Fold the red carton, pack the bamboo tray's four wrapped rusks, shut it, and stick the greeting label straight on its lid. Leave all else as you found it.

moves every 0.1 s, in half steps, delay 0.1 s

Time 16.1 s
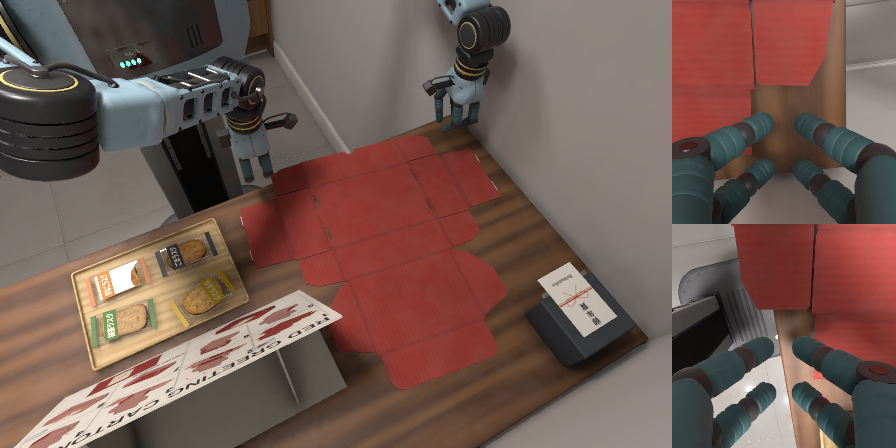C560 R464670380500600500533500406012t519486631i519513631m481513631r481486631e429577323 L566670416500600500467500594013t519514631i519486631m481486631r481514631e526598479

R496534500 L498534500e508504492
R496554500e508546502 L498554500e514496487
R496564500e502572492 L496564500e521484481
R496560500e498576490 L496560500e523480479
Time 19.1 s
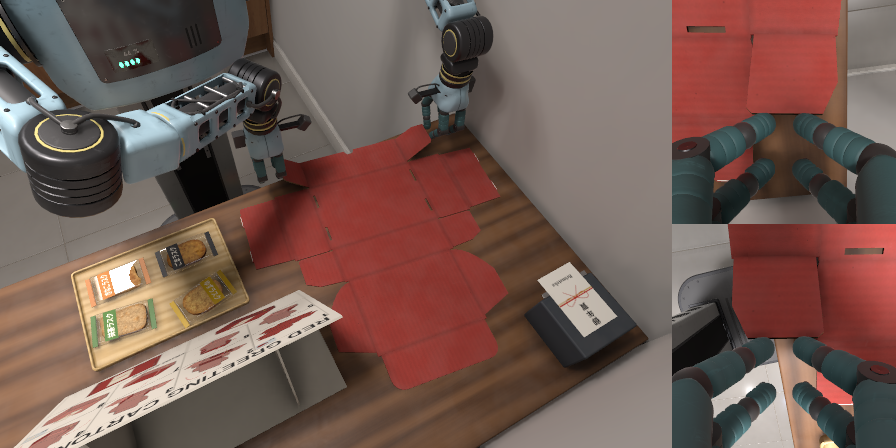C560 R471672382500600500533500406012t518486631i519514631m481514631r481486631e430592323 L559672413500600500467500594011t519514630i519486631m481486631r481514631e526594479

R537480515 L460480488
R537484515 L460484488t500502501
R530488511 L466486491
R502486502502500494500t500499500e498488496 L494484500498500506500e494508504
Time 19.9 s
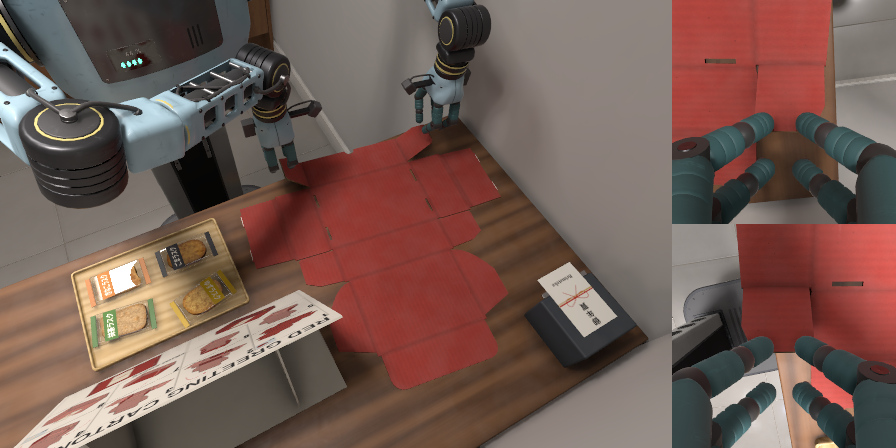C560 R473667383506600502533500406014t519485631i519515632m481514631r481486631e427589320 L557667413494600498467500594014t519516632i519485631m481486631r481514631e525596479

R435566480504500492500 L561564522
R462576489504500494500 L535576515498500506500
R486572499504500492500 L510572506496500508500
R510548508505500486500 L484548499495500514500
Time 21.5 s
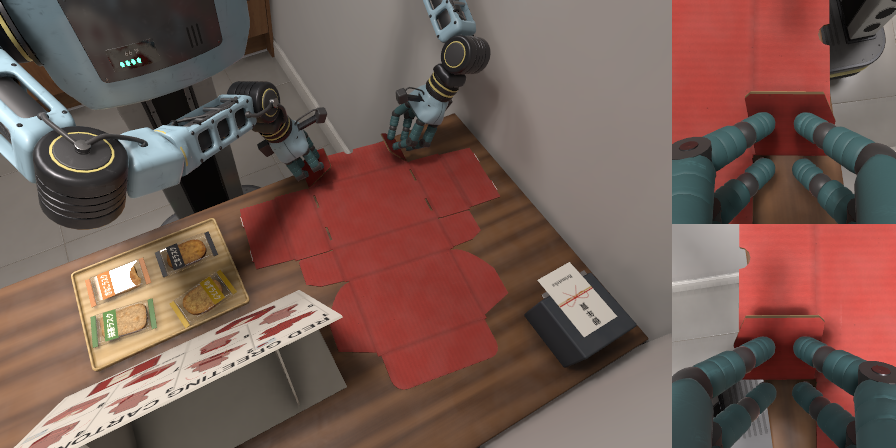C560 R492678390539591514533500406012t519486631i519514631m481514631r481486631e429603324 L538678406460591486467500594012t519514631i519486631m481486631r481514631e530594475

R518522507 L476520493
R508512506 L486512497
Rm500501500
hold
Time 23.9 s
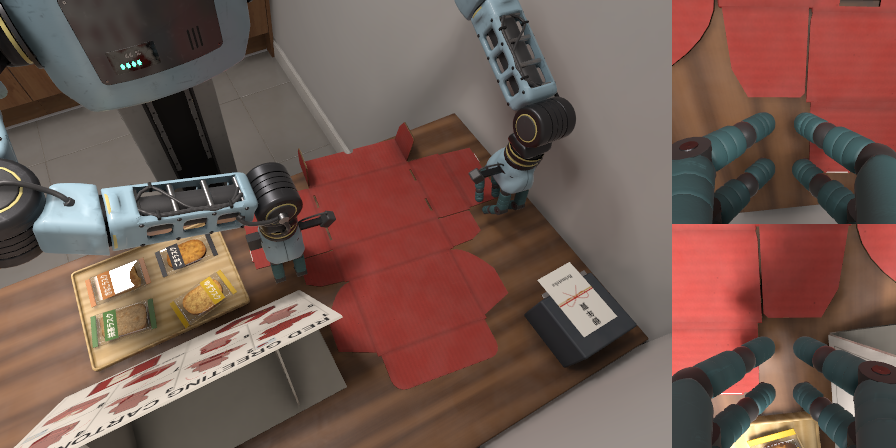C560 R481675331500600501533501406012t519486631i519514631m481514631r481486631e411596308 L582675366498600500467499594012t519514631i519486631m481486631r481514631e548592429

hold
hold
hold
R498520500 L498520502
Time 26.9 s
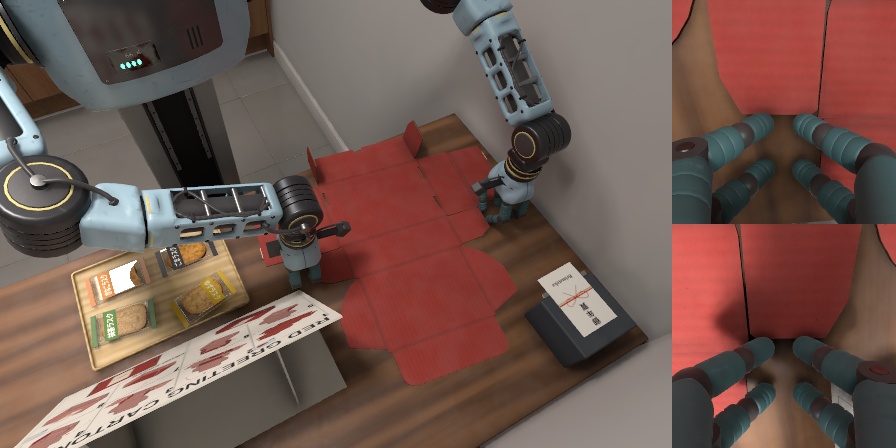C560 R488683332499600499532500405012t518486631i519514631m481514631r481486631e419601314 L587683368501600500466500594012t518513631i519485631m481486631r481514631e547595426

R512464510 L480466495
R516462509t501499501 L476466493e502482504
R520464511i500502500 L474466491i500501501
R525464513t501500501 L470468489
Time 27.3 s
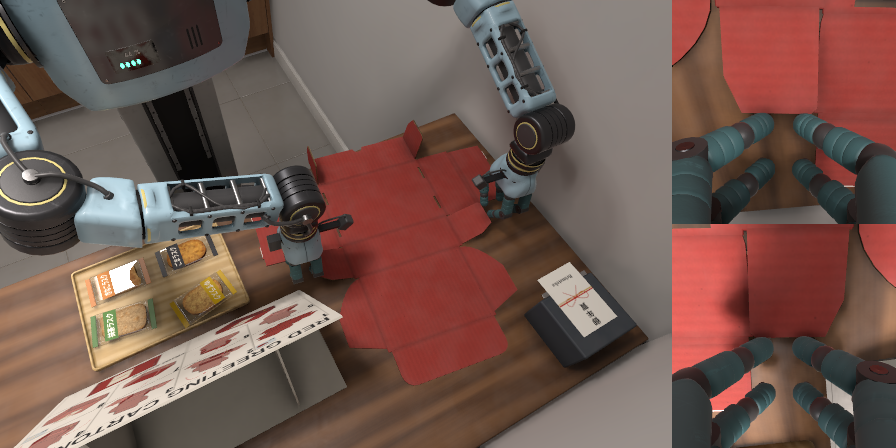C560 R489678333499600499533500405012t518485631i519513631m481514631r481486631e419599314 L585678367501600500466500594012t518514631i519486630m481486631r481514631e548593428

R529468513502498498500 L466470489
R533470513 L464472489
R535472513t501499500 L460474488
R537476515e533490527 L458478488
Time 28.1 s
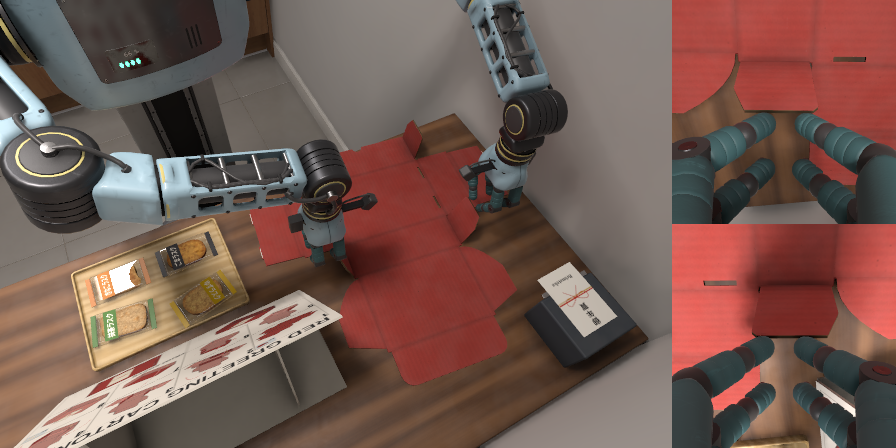C560 R499668337500600500534500406012t519486631i519514631m481514631r481486631e427595320 L575667363500600499467501594012t518515631i519487631m481486631r481514631e548589431

R468486489504500490500 L527490513498500510500t501499500
R437496478505500484500t500499500 L557498522495500514500
R419516473505500484500i500499500e407500431 L571514527495500516500
R419544475505500484500t499501500e418510445 L569542527495500516500t499500500
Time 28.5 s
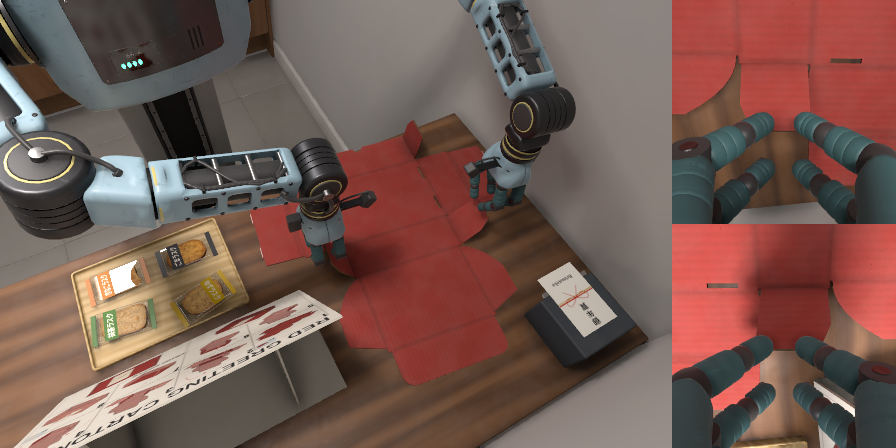C560 R497667336505600502534500406014t519485631i519515632m481514631r481486631e421594315 L578667364495600498467500594012t519514631i519486632m481486631r481514631e548590431

R433568481505500486500 L559566524495500514500i500500499
R460578490506500488500 L535578515494500512500
R486574499506500488500 L510574506494500512500
R510550508507500484500 L484550497495500514500
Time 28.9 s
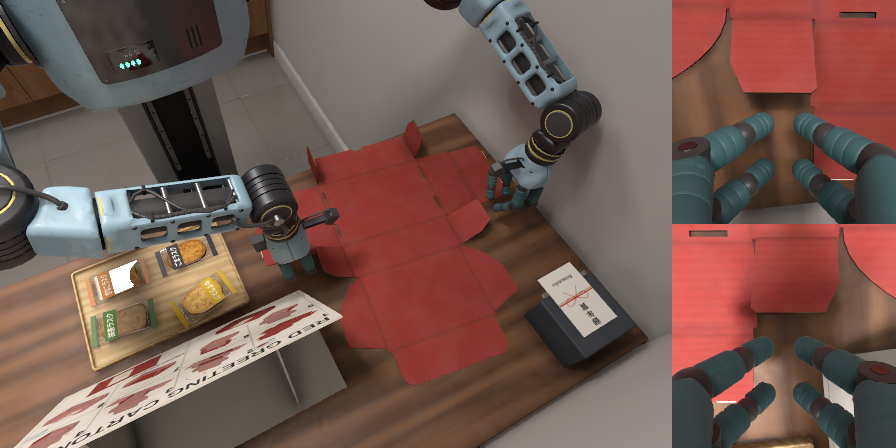C560 R486676332514599504534499406013t519486631i519514632m481514631r481486631e409597307 L588675368486599495467500594012t518514631i519486631m481486631r481514631e547595424

R529520513509500478500 L466520489493500518500
R543488516511500472500 L451488484489500526500
R553468520511500468500 L441466482487500531500e502494500
R561458524511500468500 L433458481489500530500
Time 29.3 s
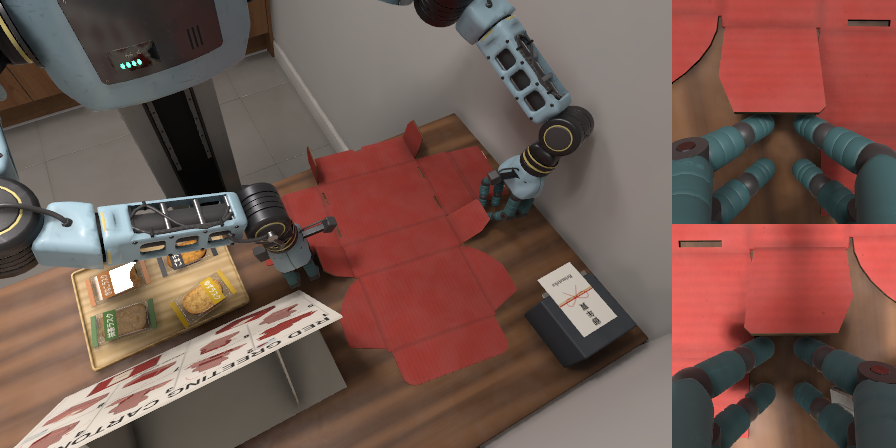C560 R491681334526596510533500406012t518486631i519514631m481514631r481486631e407603307 L583681366473596491467500594012t518514631i519486631m481486631r481514631e547599422

R567460525509500474500 L427458477491500526500
R573472527505500482500i500500499 L421470475i500500501
R577486529e561506536 L417484473
R577504529 L417504473
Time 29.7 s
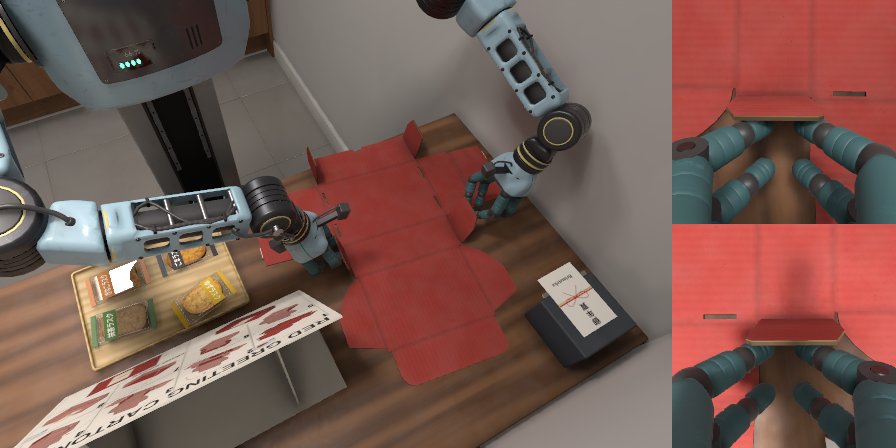C560 R501675337538591514534500406012t518486631i519514631m481514631r481486631e409604308 L573675363462591486467500594012t518514631i519486631m481486631r481514631e547597425

R573518527 L421520475i500501500
R559530524 L435530478
R545534518 L449534484
R529530513 L466528489
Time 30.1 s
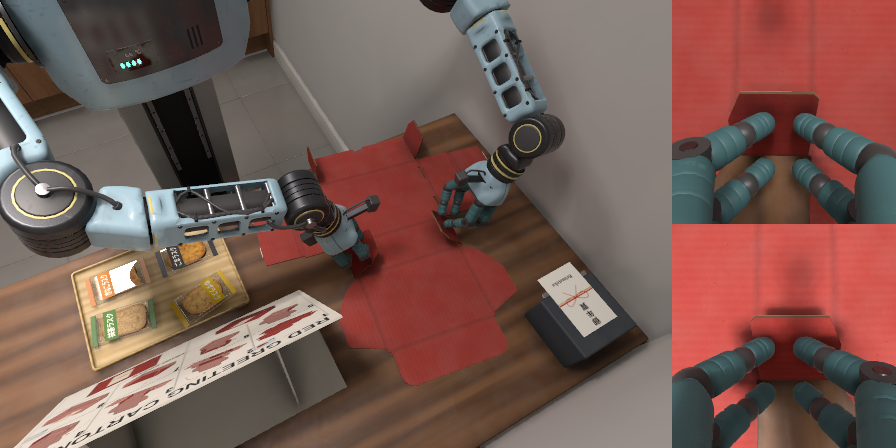C560 R513677342539591514534500406012t518486631i519514631m481514631r481486631e420606316 L561677358461591486467500594012t518514631i519486631m481486631r481514631e547597427

R516522507 L476522495
R508512504t500500499 L486512497
hold
hold
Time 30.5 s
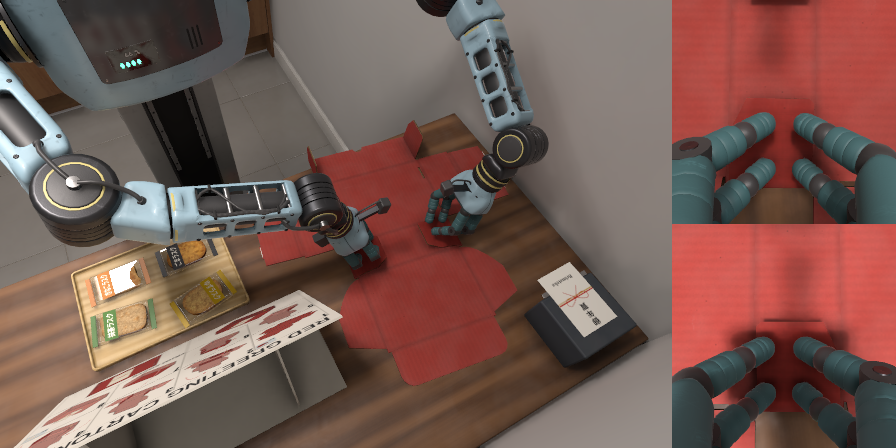C560 R518681343540591514534500406012t518486631i519514631m481514631r481486631e424609321 L556681357461591486467500594011t518514631i519486631m481486631r481514631e547598427

Rt500500501 L496502500
Rt500500501
Rr500500501 Li500499500
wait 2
R498490500500500500500m500501501r500499501 L500484502t500512500i500488500m500486500r500513501
R496472498500500502500 L502462502500500498500t500524500i500477500m500470499r500529500
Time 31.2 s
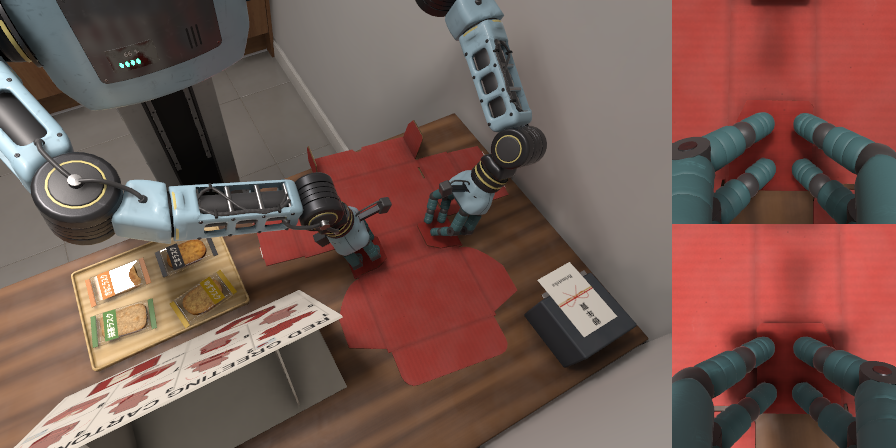C560 R518681343540591514534500406012t518486631i519514631m481514631r481487631e424609321 L556681357461591486467500594013t518514631i519485631m481486631r481514631e547598427

R490448496500500504500 L506428506502504494500t500533500i500467500m500455496r500545497e505470518
R482426497498500506500e493456478 L508406512502512490500t500536499i500462499m500459497r500546495e501458524
R466414499496500508500e489444472 L507402524497536484500t500529499i500467499m500472499r500530498
R448414502494500512500 L503416538493560480500i500479499m500487501r500513500
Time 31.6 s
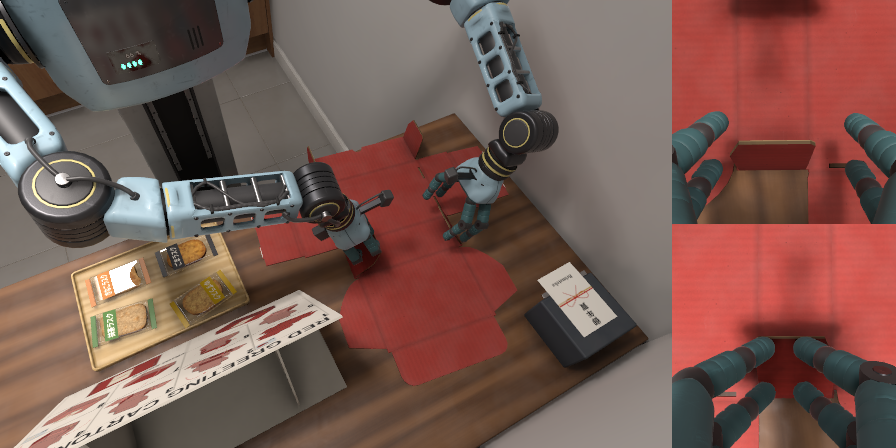C560 R516671343537592513533500406012t518486631i519514631m481515632r481486632e423603317 L558668358464593489473502596099t518559631i519444632m481438630r481564629e548592431

R424432507493500518500 L500440546491580478500
R406454512493500522500 L496462550491588476500t500502500
R395472516493500524500 L494474550491592476500r500499501
R389482518493500524500m500499499r500500499 L492480550491594476500
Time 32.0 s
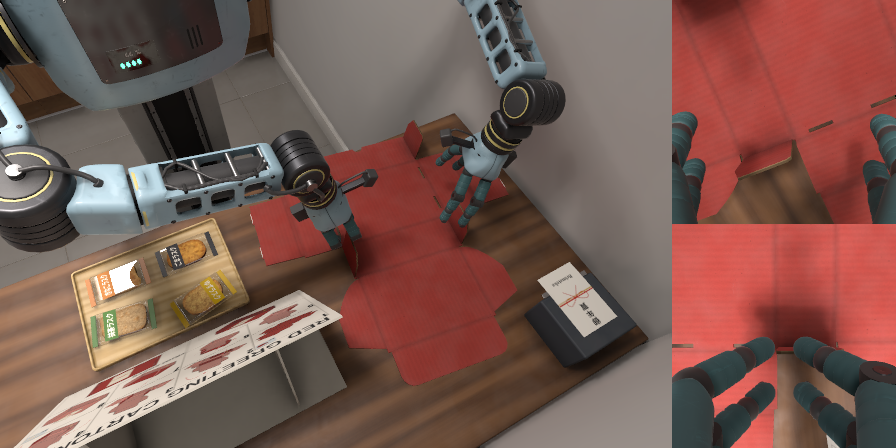C560 R505663344529595510533499406012t518486631i519514631m481515632r481486632e419596313 L558661365472596497513507599112t518566631i519434631m481434631r481567630e547590436

R387490518493500524500e465470475 L492482550489594476500
R385500518493500524500 L492484552489594476500
R387514516493500522500 L492486552489594476500
R388528514493500520500 L492492552491592476500
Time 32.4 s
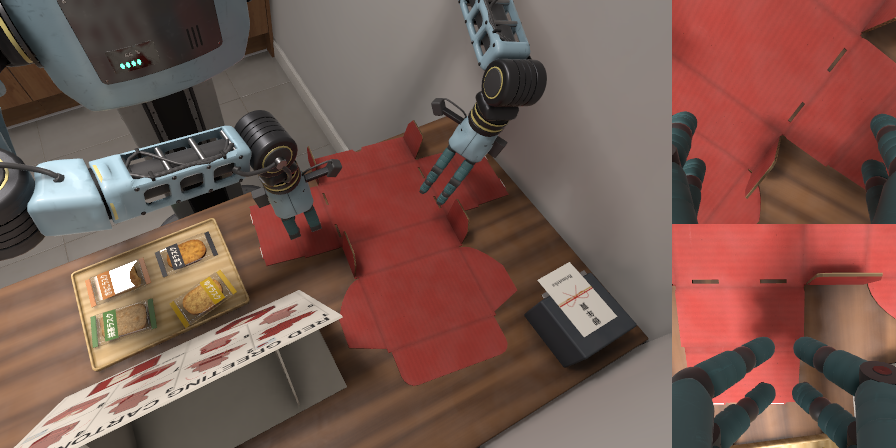C560 R487661347517598506533500406012t518486631i519514631m481514631r481486631e412591308 L558658373486599502563508578112t518566631i519433631m481434631r481566631e546589444

R394542512495500520500 L490520550491586478500
R398550510495500518500 L488552546493574482500
R406552510497500516500 L487582537496550488500
R418548509497500514500e478510491 L489596524
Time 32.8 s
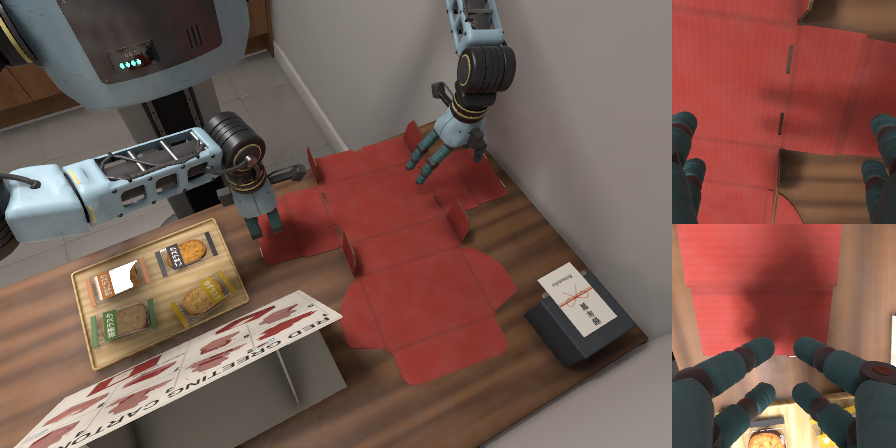C560 R468669349506600502533500406012t518486631i519514631m481514631r481486631e405592305 L556665382499600500593501537112t518566631i519433631m481434631r481566631e543591455

R434540506496500512500e486508495 L491588514
R450530506e494502498 L492570508
R468518503498500506500e498504500 L494544506
hold
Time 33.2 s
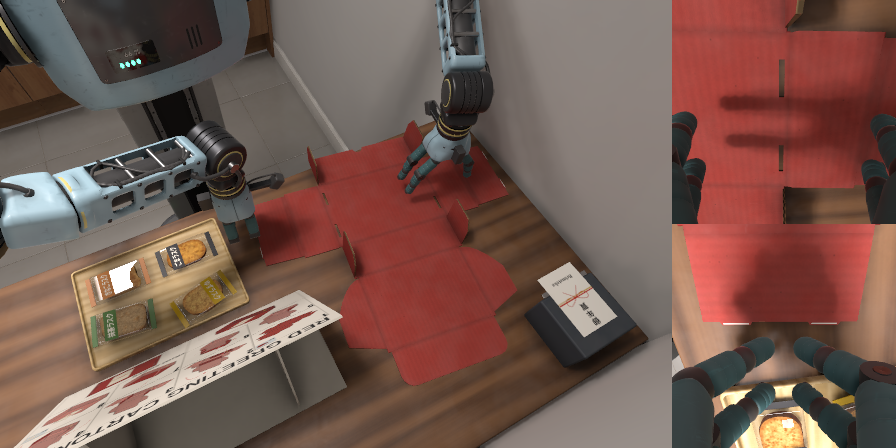C560 R459674349501600500533500406012t518486631i519514631m481514631r481486631e403593304 L556677384500600500594500533112t518566631i519433631m481434631r481566631e543592454

hold
hold
hold
hold
R496500498 L496498494 B499501501
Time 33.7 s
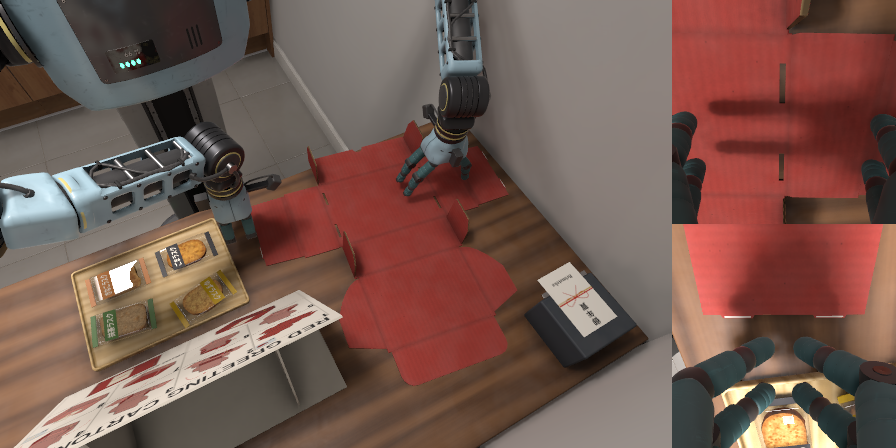C560 R458675349500600500533500406012t518486631i519514631m481514631r481486631e403593304 L555678384500600500594500534112t518566631i519433631m481434631r481566631e543592453

R492500494500502500500 L494498488500502500500 B498502503
R488500488 L491498478500504500500 B498503506
R483500483500504500500 L489498470 B497505509
R479500477500506500500 L486498458500506500500e514496459 B495506511
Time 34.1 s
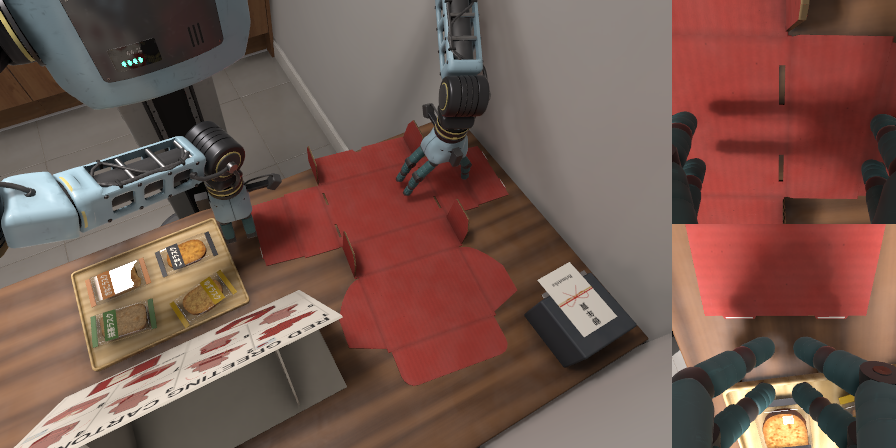C560 R458675350500600500534500406012t518486631i519514631m481514631r481486631e403593304 L555678385500600500594500534112t518566631i519433631m481434631r481566631e544593454

R477500471500506500500 L484498451500506500500 B494507513
R471498469500508500500 L480496443498508498500 B493508515
R467498463500508500500 L477498433500508498500 B493509517
R464498457500510500500 L477498427500510500500 B492510519
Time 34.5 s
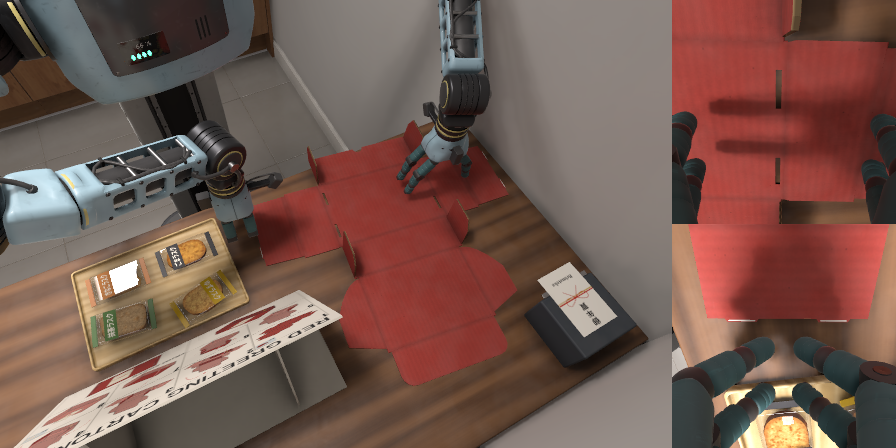C560 R459675351500600500534500406012t518486631i519514631m481514631r481486631e403592306 L556678386500600500594500534112t518566631i519433631m481434631r481566631e546592455

R462500453500510500500 L475498419500512500500 B491511521
R460500449498512500500 L473498415498512500500 B491512522
R458500450498512500500 L469498411498512500500 B491512523
R456498448500512500500e438486488 L468498407498512500500 B490512523
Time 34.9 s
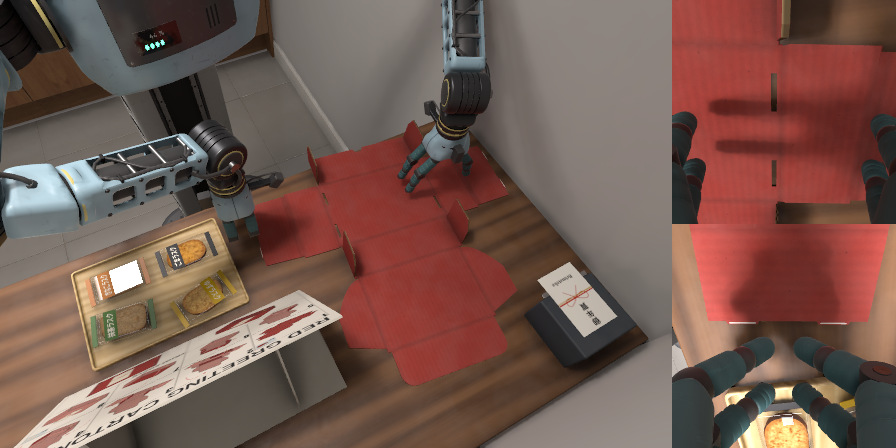C560 R459675351500600500534500406012t518486631i519514631m481514631r481486631e403591308 L556678387500600500594500534112t518566631i519433631m481434631r481566631e548593457

R454500446500512500500 L468498403500512500500 B489512523
R454500446500512500500 L468496401500512498500 B489513524
R454500446500512500500 L466498401498512498500e496504404 B490513524
R456500448500512502500 L468500403498512498500 B490512524
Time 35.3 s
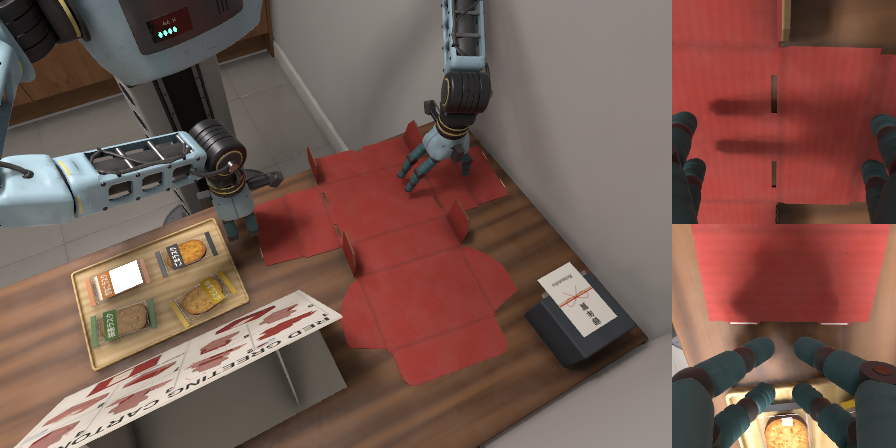C560 R459675351500600500535500406012t518486631i519514631m481514631r481486631e401590311 L556678387500600501594500534112t518566631i519433631m481434631r481566631e548595457

R456500448500512500500 L470500407498512500500 B490512523
R458498450498512500500 L471496409500512500500 B491511522
R460498451498512500500 L471496415498510500500 B492511520
R462500455498510500500 L473498419498510500500 B492510519
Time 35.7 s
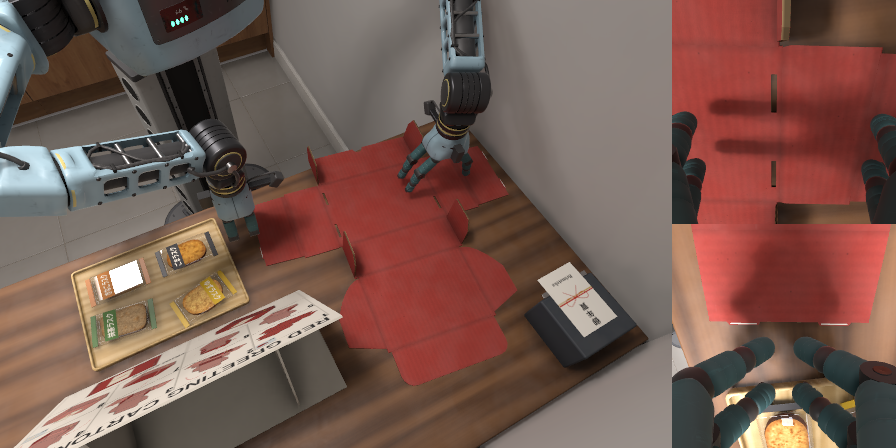C560 R459675351501600500534500406012t518486631i519514631m481514631r481486631e399589314 L556678386500600501594500534112t518566631i519433631m481434631r481566631e547595457

R466500457500510502500 L475500427498510500500 B492510518
R469500463500508500500e456494500 L480498435500510498500 B493508516
R473498469500508500500 L482498443500508498500 B494507513
R475500473500506500500 L484498451500506498500 B495506511
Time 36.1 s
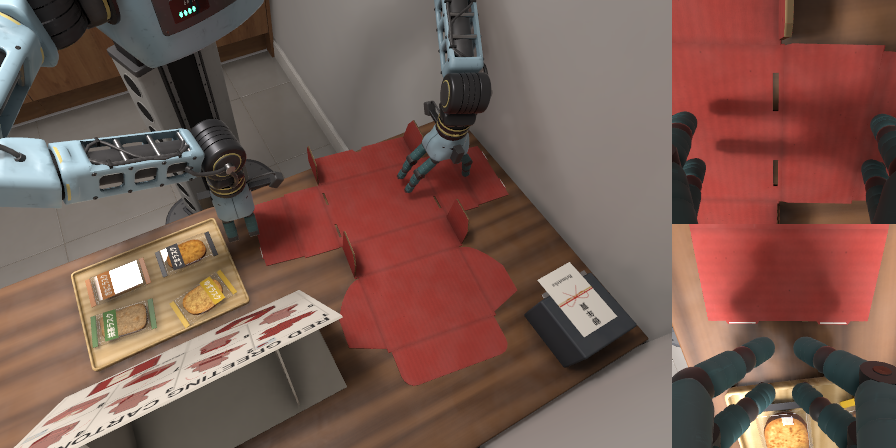C560 R459675351500600500534500406012t518486631i519514631m481514631r481486631e397589317 L556678386500600500594500534112t518566631i519433631m481434631r481566631e544597457

R481500477500506500500 L486500458 B496505509
R485500483 L489498470498504500500 B497504507
L491498480 B498502504
R494498494 L496498490
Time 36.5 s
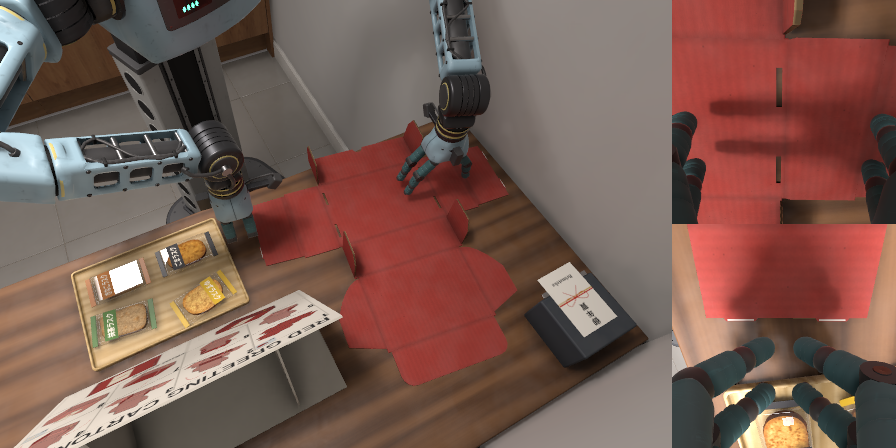C560 R459675350500600500534500406012t518486631i519514631m481514631r481486631e395588320 L556678385500600500594500534112t518566631i519433631m481434631r481566631e541598456

hold
hold
R498500502
hold
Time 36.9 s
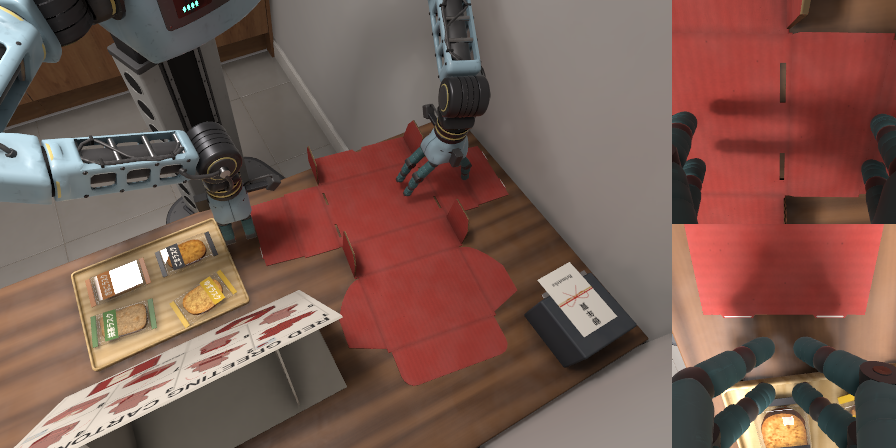C560 R458675349500600500534500406012t518486631i519514631m481514631r481486631e395588320 L555678384500600500594500533112t518566631i519433631m481434631r481566631e540599455

hold
R498510500 L500512502
R498524500 L500524500
R500534500500502500500 L500532500
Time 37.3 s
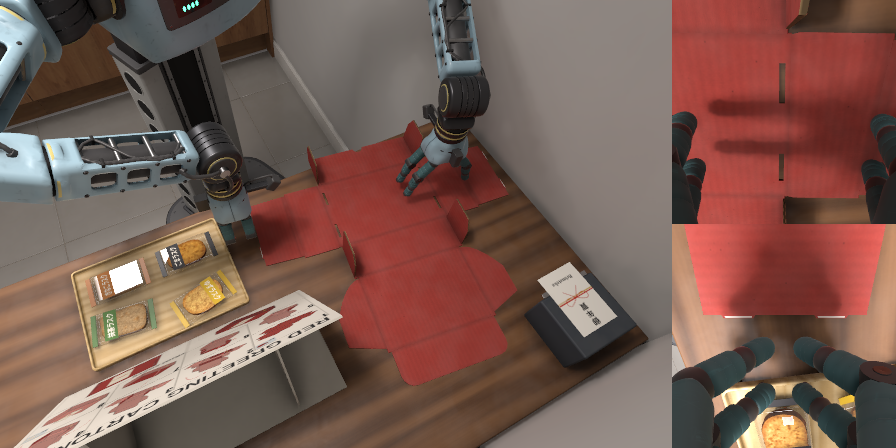C560 R458677349500600500534500406012t518486631i519514631m481514631r481486631e395589320 L555680384500600500594500533112t518566631i519433631m481434631r481566631e540599455

R500536500 L500532500
R500534502 L500528500
R498530502 L500524500
R498524502 L498520502
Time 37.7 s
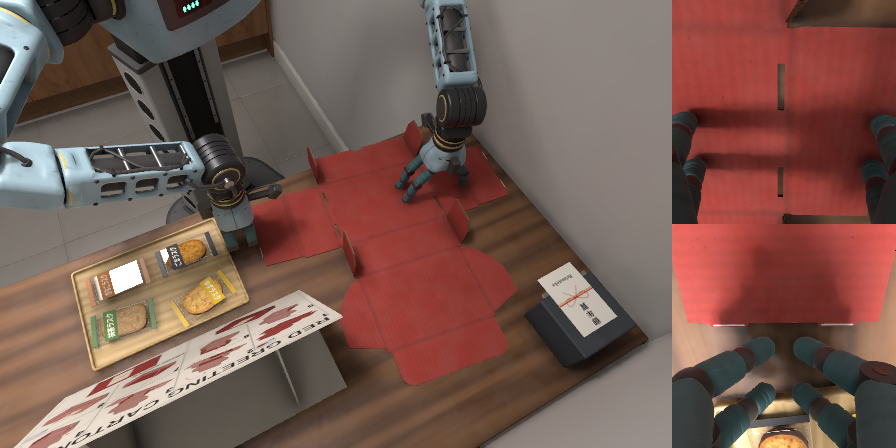C560 R458683349500600500533500406012t518486631i519514631m481514631r481486631e397591320 L556685383500600500594500533112t518566631i519433631m481434631r481566631e539602454

R500518502 L498520502
R506510502 Li500501500
R512504504 L498520502
R516502505
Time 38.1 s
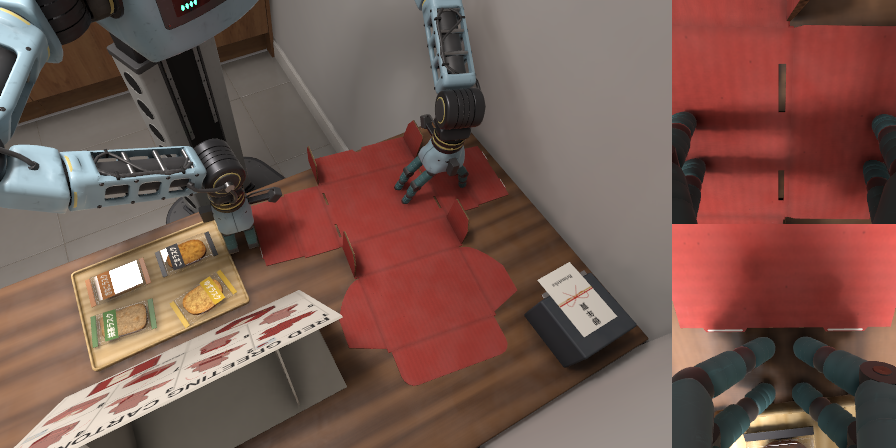C560 R458685350500600500533500406012t518487631i519514631m481514631r481486631e398592320 L555685383500600500594500533112t518567630i519433631m481434631r481567631e539603453

R516500505 L496518502r500498501
R512494504t500499500 Lt501498501i500502500
R508488502
R506480502i500500501 L498518502r500497501
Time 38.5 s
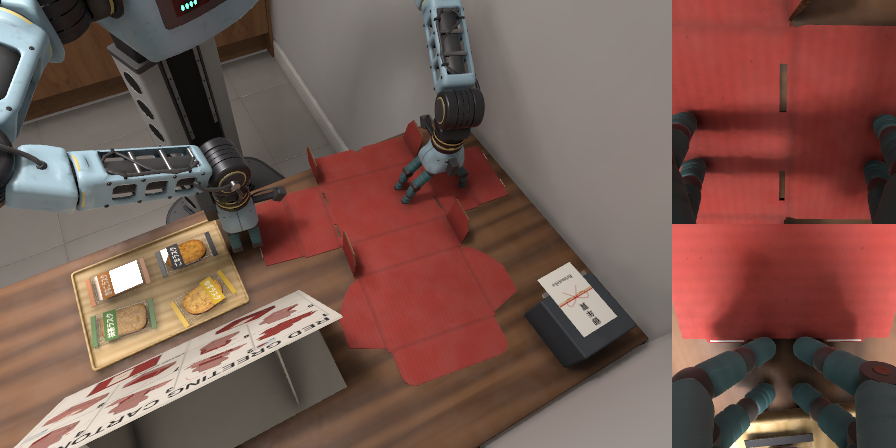C560 R460684350500600500533500406011t518487631i519514630m481513631r481486631e400593320 L555685383500600499594500533112t519568630i519434631m481434631r481568630e539603453

R508472504 Lt500497502i500501501
R510468504 Lr500496502
R514466505 Lt500496502r500495502
R518464505e510480500
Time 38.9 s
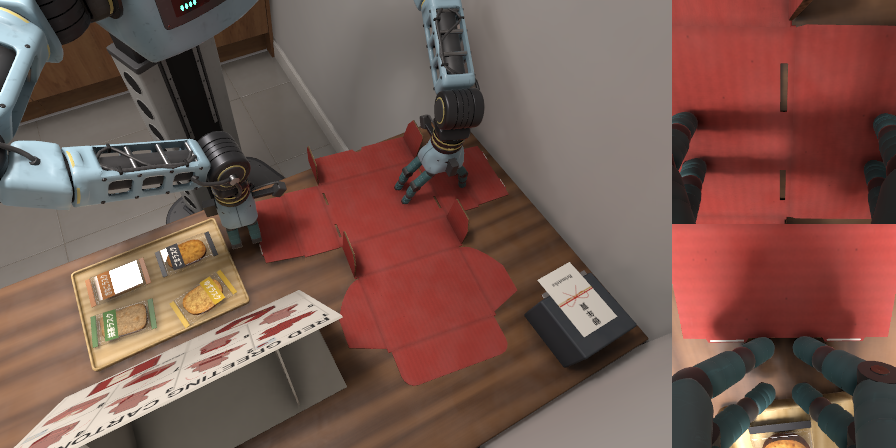C560 R460680350500600500532500405012t518486631i519514631m481513631r481486631e400591320 L555685383500600500594500533112t519568631i519434631m481434631r481568630e539603453

R522464507e512480500
R526464509 Lt500495502r500495502
R530466511 Lt500495501
R537468513 Lr500494502
